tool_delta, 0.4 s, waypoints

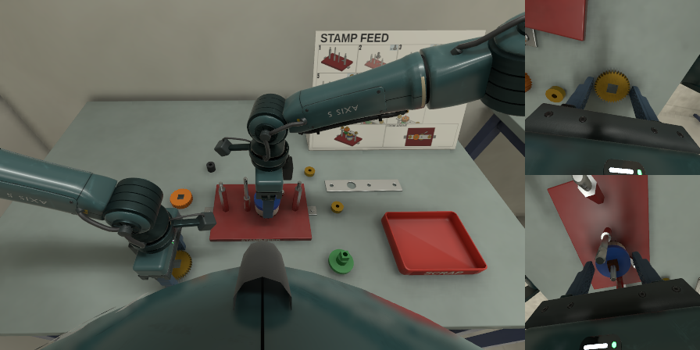R 11 452 316, 0 100 0, -1 0 100, 69. L -173 499 189, 0 100 0, 1 0 -100, 66. Base. Head 0 50. Camera 512, 0 76 64, 100 0 0

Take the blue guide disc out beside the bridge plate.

R500500500500500500478 L500500500
